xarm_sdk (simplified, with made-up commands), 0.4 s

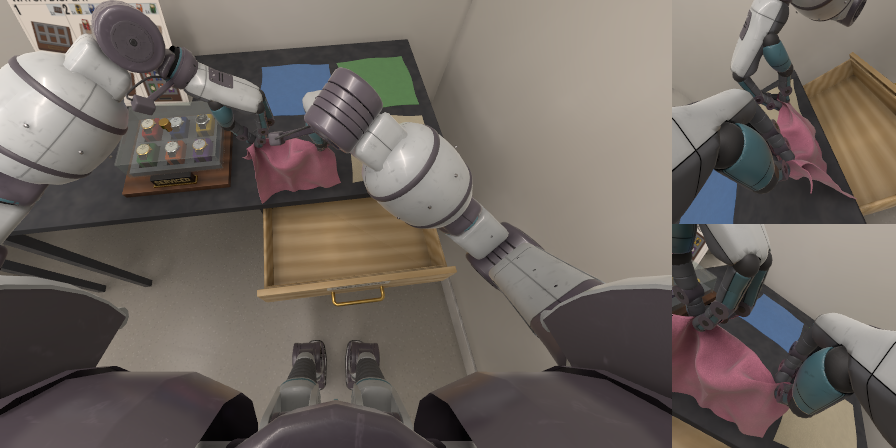R 513 35 1035, 9 2 -100, 98 17 9, 0, tips 22 53 151, 29 71 154, 6 68 153. L 511 184 1050, 0 -1 -100, -23 97 -1, 0, tips 17 -53 151, 30 -68 155, 6 -65 153. Base. Head 0 66. Camera 93 0 1521, 41 0 -91, 0 -100 0
right.set_servo_cartesian([513.0, 34.9, 1034.8, 174.8, -0.1, 99.9])
right.set_gripper_position(0)
right.move_thumb(22.2, 52.9, 151.0)
right.move_index(29.4, 71.2, 153.9)
right.move_middle(6.0, 67.5, 152.5)
left.set_servo_cartesian([510.8, 184.4, 1050.0, -179.6, 0.0, -167.0])
left.set_gripper_position(0)
left.move_thumb(17.1, -53.5, 150.6)
left.move_index(29.7, -67.7, 154.5)
left.move_middle(6.1, -65.1, 152.5)
base.move(0.0, 0.0, 0.0)
head.move(0.0, 65.9)

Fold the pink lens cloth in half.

right.set_servo_cartesian([516.8, 36.2, 1019.4, 175.2, -0.2, 99.9])
right.move_thumb(24.0, 70.2, 143.5)
right.move_index(29.1, 56.1, 147.8)
right.move_middle(6.3, 63.1, 150.5)
left.set_servo_cartesian([516.7, 185.4, 1037.9, -179.6, 0.1, -167.0])
left.move_thumb(24.7, -72.4, 142.8)
left.move_index(28.9, -50.7, 147.5)
left.move_middle(6.6, -61.6, 150.3)
head.move(-0.2, 65.9)
